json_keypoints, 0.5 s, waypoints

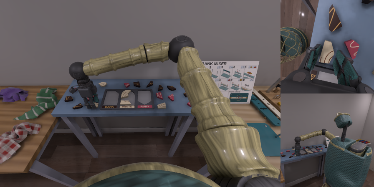R 669 126 28, 0 0 -100, 96 -27 0, 49. Head -16 44. Camera 129 -23 566, 69 -20 -69, -28 -96 0
{"arm": {"points": [668.9, 125.7, 148.0, 635.8, 135.0, 28.0, 702.0, 116.4, 28.0]}, "head": [-0.281, 0.763]}

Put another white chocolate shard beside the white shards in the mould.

{"arm": {"points": [668.7, 125.6, 147.8, 643.8, 132.6, 27.7, 693.7, 118.6, 27.8]}}
